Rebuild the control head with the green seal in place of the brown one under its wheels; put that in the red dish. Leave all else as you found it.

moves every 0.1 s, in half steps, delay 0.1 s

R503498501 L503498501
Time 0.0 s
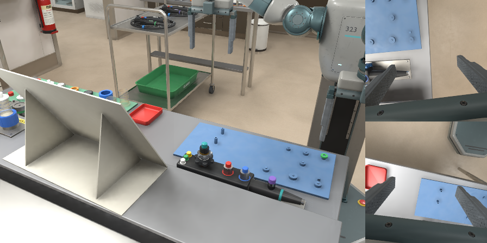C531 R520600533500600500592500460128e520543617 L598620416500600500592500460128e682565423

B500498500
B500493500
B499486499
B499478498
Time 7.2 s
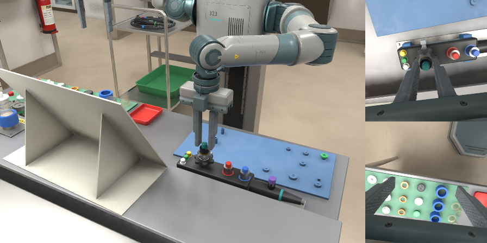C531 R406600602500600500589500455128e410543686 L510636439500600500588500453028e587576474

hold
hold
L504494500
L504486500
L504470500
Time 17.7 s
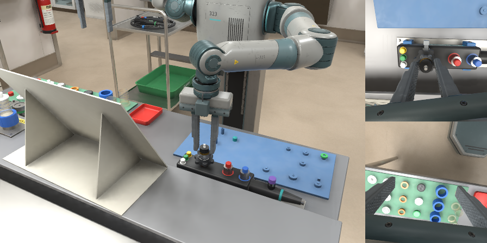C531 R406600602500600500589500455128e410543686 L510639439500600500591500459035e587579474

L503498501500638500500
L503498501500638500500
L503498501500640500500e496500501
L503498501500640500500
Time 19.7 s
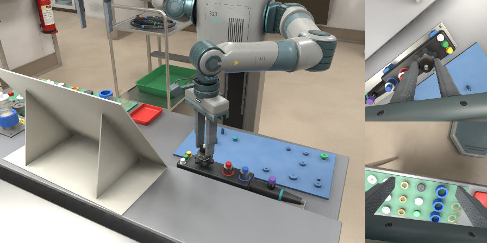C531 R406600602500600500589500455128e410543686 L510639439500600500446500584035e587580474

hold
hold
hold
L503498501500474500500
L503498501500430500500e494494500
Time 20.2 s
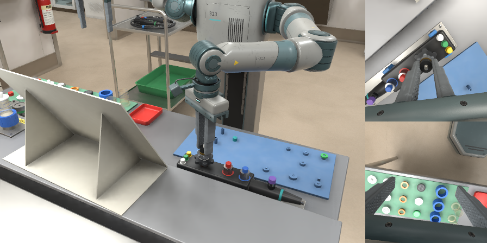C531 R406600602500600500589500455128e410543686 L510639439500600500446500584025e587580474

L503498501500392500500
L503498501500370500500
L504498500500364500500
L504498500499362498500e492498501
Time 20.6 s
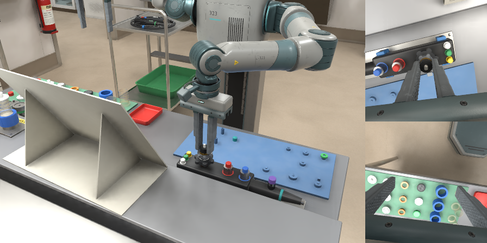C531 R406600602500600500589500455128e410543686 L510639439500600500411500546025e587580474

L504498500499362498500
L504498500500362500500
L504498500500362500500e494494500
L504498500500362500500
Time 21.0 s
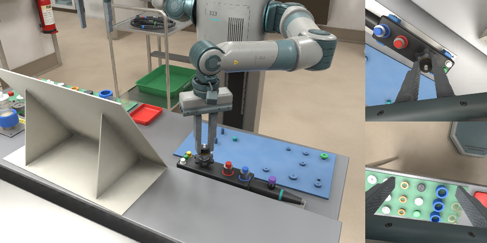C531 R406600602500600500589500455128e410543686 L510639439500600500406500467025e587580474

L504498500502360499500
L504498500502360499500
L504498500502360499500e492498501
L504498500502362499500
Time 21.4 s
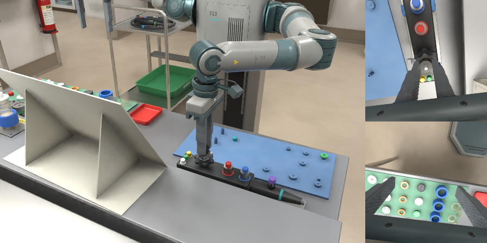C531 R406600602500600500589500455128e410543686 L510639439500600500461500408025e587579474

L504498500502362499500
L505498502502362499500e496496501
L505498502502362499500
L505498502502362499500
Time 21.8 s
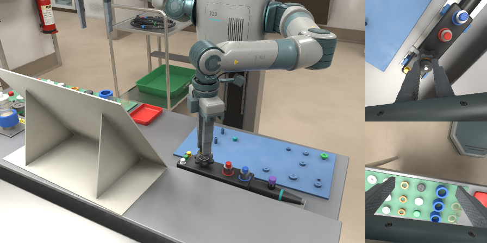C531 R406600602500600500589500455128e410543686 L510639439500600500551500414025e588578474

L505498502502360499500
L505498502502360499500e492496501
L505498502502360499500
L505498502500362500500
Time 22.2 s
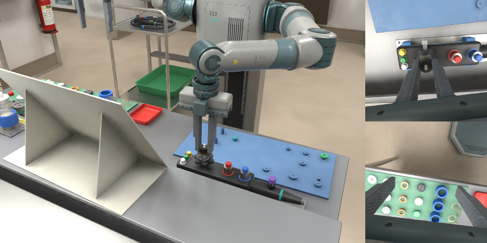C531 R406600602500600500589500455128e410543686 L510639439500600500598500479025e587578474

L505498502500362500500
L503498503500362500500e496498501
L503498503500362500500
L503498503500362500500
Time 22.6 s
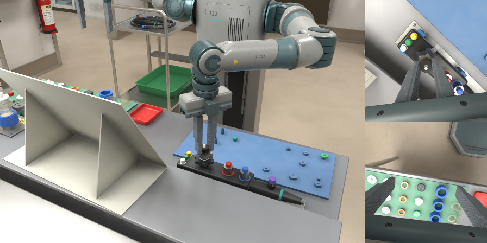C531 R406600602500600500589500455128e410543686 L510639439500600500581500558025e587578474

L503498503500362500500e496496501
L503498501500362500500
L503498501500386500500
L503498501500430500500
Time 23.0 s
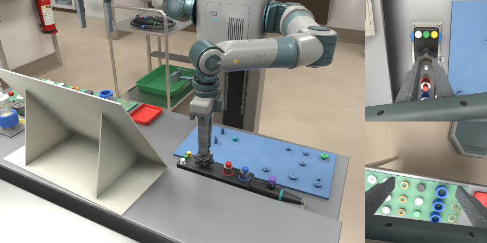C531 R406600602500600500589500455128e410543686 L510639439500600500513500599025e587577474

hold
L503498501500490500500
hold
hold
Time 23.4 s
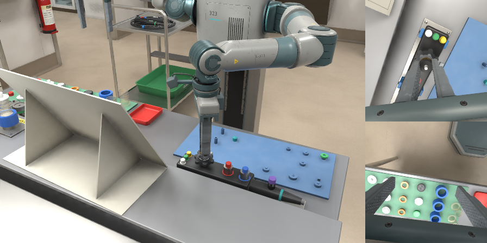C531 R406600602500600500589500455128e410543686 L510639439500600500492500600025e587577474

hold
L503498501500500500510
hold
L503498501500508500500
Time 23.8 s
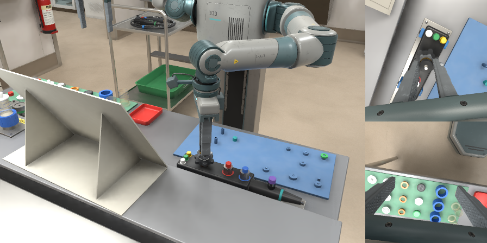C531 R406600602500600500589500455128e410543686 L510639439500600500491500600035e587577474

L503498501500546500500
L503498501500590500500e496502501
L503498501501622502500
L503498501501634502500
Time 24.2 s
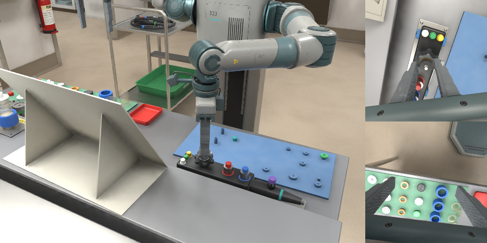C531 R406600602500600500589500455128e410543686 L510639439500600500524500597035e587577474

L503498501500638500500e496502501
L504498500500638500500
L503498501500638500500
L503498501500638500500e496500501
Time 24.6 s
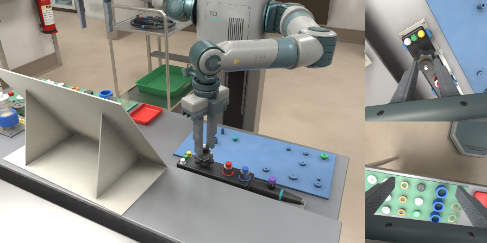C531 R406600602500600500589500455128e410543686 L510639439500600500587500549035e587578474

L503500503500638500500
L503498503500638500500
L503498501500638500500
L503498501500640500500e496502501
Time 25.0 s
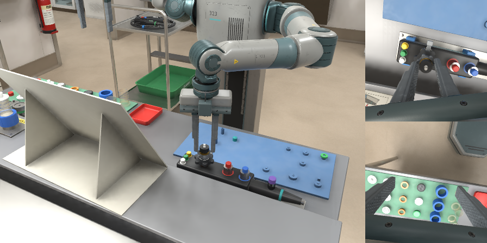C531 R406600602500600500589500455128e410543686 L510639439500600500598500479035e587578474

L503500501500640500500
L503498501500638500500
L503498501500638500500
L503498501501638502500e498502501
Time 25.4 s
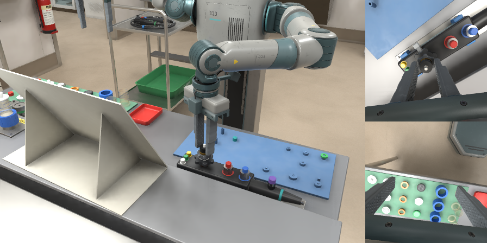C531 R406600602500600500589500455128e410543686 L510639439500600500541500409035e587579474

L503498501501638502500
L504498500500638500500
L503498501500638500500e492502501
L503498501500638500500
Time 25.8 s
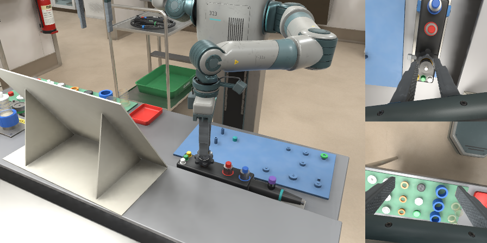C531 R406600602500600500589500455128e410543686 L510639439500600501471501404035e587579474

L503498501498638501500
L503498501498638501500e498498501
L503498501500638500500
L503498501500638500500
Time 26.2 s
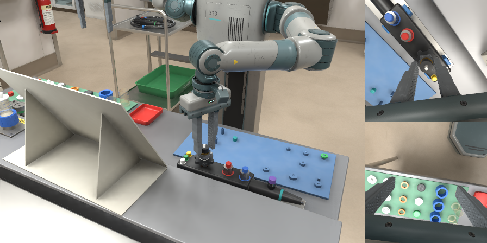C531 R406600602500600500589500455128e410543686 L510639439500600500410500457035e587579474

L503498501501640502500
L503500501501640502500e496502500
L504498500500638500500
L503498501500630500500
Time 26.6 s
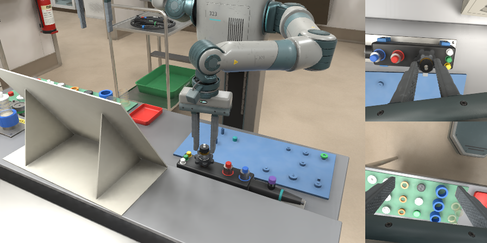C531 R406600602500600500589500455128e410543686 L510639439500600500412500547035e587579474

L503498501500592500500
hold
L503498501500516500500
L503498501501504502465
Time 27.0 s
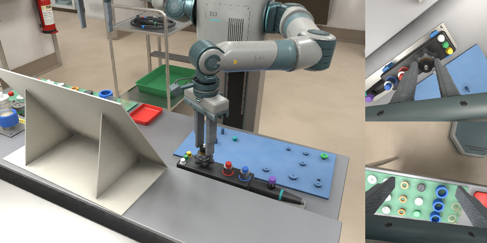C531 R406600602500600500589500455128e410543686 L510639439501600500445500583035e587580474

hold
hold
hold
L504498500500492500500
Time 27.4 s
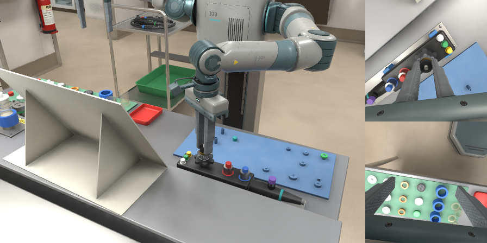C531 R406600602500600500589500455128e410543686 L510639439500600500446500584024e587580474

L504498500500454500500
L504498500500410500500e498498501
L504498500500378500500
L504498500500366500500e494494500
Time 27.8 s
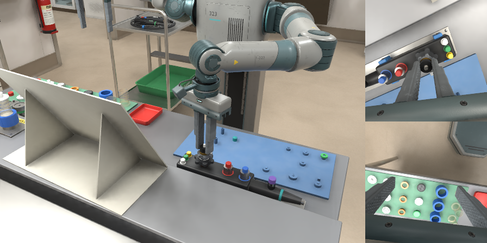C531 R406600602500600500589500455128e410543686 L510639439500600500422500563024e587580474

L504498500500362500500
L504498500500362500500
L504498500500362500500e491498499
L504498500499362498500
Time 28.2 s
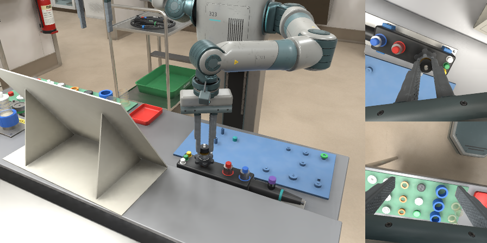C531 R406600602500600500589500455128e410543686 L510639439500600500403500476024e587580474

L504498500499362498500
L504498500500360500500e491496499
L504498500500360500500
L504498500500360500500
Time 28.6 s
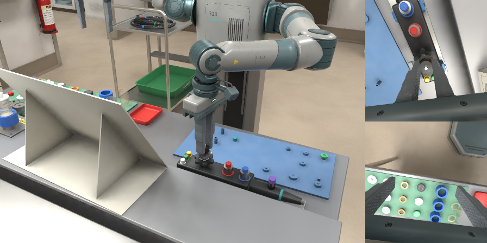C531 R406600602500600500589500455128e410543686 L510639439500600500452500412024e588579474

L504498500500362500500
L504498500502362499500e492496501
L504498500502362499500
L504498500502362499500
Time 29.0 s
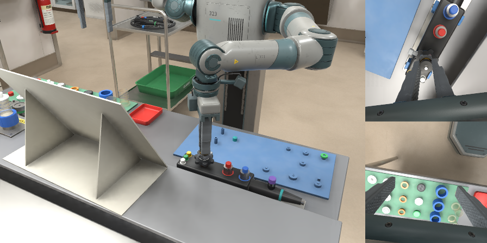C531 R406600602500600500589500455128e410543686 L510639439500600500522500403024e588579474

L504498500500362500500
L504498500500362500500e494496500
L505498502500360500500
L505498502500360500500
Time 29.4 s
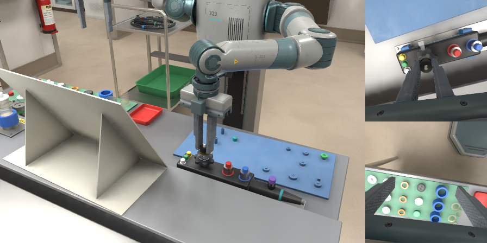C531 R406600602500600500589500455128e410543686 L510639439500600500587500450024e587579474

L505498502500360500500e498498501
L504498500500362500500
L504498500500362500500
L504498500500362500500e496498501
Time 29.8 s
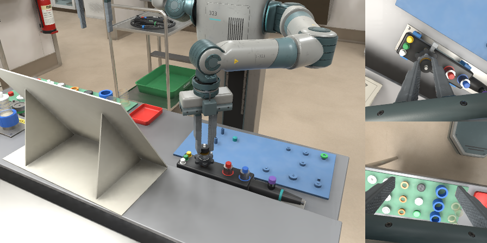C531 R406600602500600500589500455128e410543686 L510639439500600500595500531024e588578474

L504498500500362500500
L504498500500362500500
L504498500500362500500e496494501
L504498500500368500500
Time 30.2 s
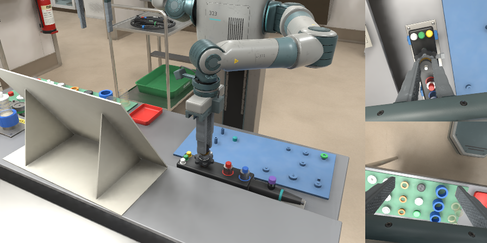C531 R406600602500600500589500455128e410543686 L510639439500600500542500591024e588578474

L504498500500406500500
hold
hold
L503498501500496500500
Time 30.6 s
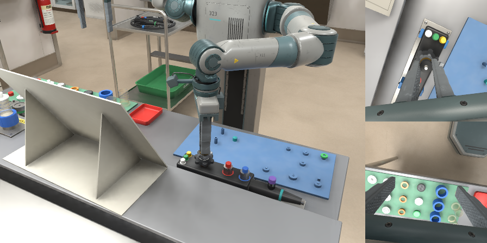C531 R406600602500600500589500455128e410543686 L510639439500600500492500600024e588577474

hold
hold
hold
L504498500500500500511
hold
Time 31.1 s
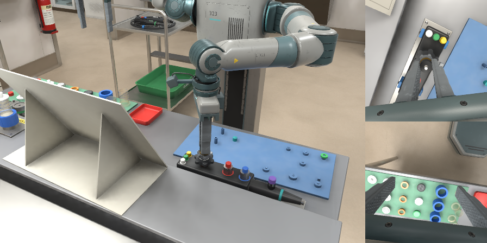C531 R406600602500600500589500455128e410543686 L510639439500600500491500600024e587577474

hold
hold
L501498502500526500500
L501498502500570500500
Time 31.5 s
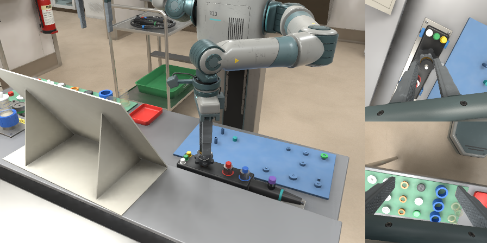C531 R406600602500600500589500455128e410543686 L510639439500600500492500600035e588577474

L501498502500608500500e496502501
L503498501500630500500
L503498501500636500500
L503498503500638500500
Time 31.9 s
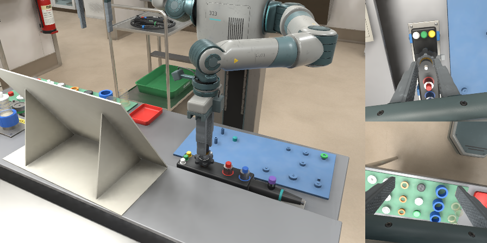C531 R406600602500600500589500455128e410543686 L510639439500600500552500586035e587577474

L503498503500638500500e498502501
L504498500500638500500
L504498500500638500500
L503498501500638500500
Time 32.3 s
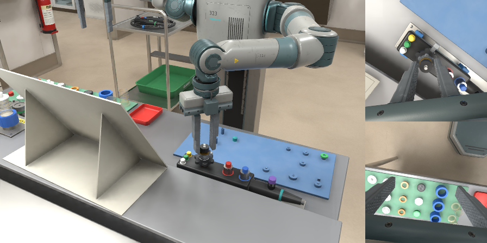C531 R406600602500600500589500455128e410543686 L510638439500600500600500510035e588578474

L503500501500638500500e494504500
L503500501500638500500
L503498501500638500500
L503498503500640500500e494502500
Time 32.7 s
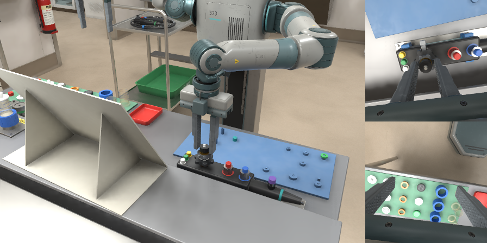C531 R406600602500600500589500455128e410543686 L510639439500600500581500442035e588578474

L503498501500640500500
L503498501500638500500
L503498501500638500500e492500501
L503498501500638500500
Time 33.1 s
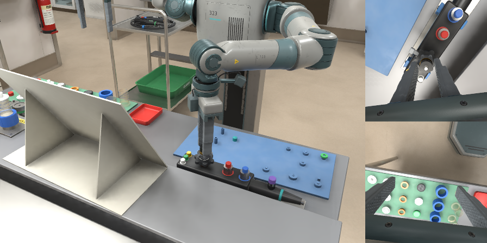C531 R406600602500600500589500455128e410543686 L510639439500600501501501400035e587579474

L503498501498638501500
L503498501500638500500e496502501
L503498501500638500500
L503498501500638500500
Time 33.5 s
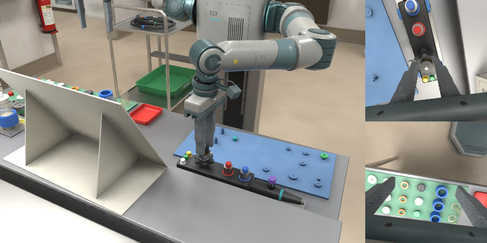C531 R406600602500600500589500455128e410543686 L510639439501600500427501431035e587579474

L503500501501638502500e494502500
L503498501501640502500
L504496500499638503500
L503496501498638501500e496500500
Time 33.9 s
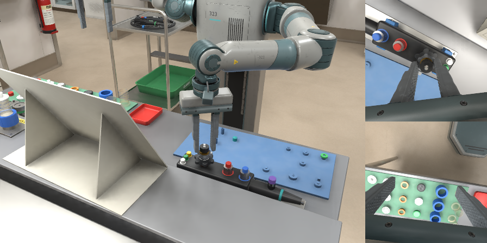C531 R406600602500600500589500455128e410543686 L510639439500600501400500508035e587579474

L503500501500638500500
L503500501500640500500
L503500501500614500500
L503498501500570500500
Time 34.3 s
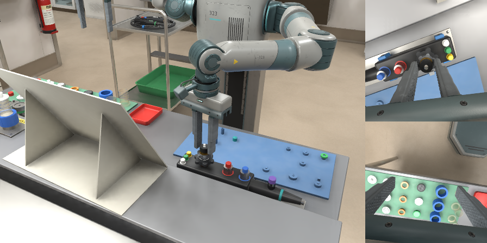C531 R406600602500600500589500455128e410543686 L510639439500600500430500571035e587580474

hold
hold
L503498501501502502465
hold
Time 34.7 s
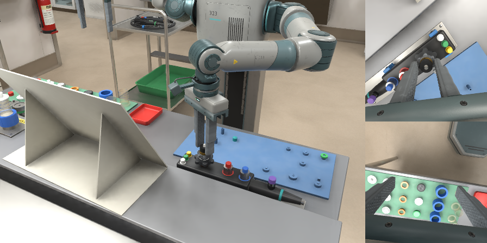C531 R406600602500600500589500455128e410543686 L510639439501600500447500585025e587580474

hold
hold
L503498501500474500500e496494501
L503498501500430500500
L503498501500392500500
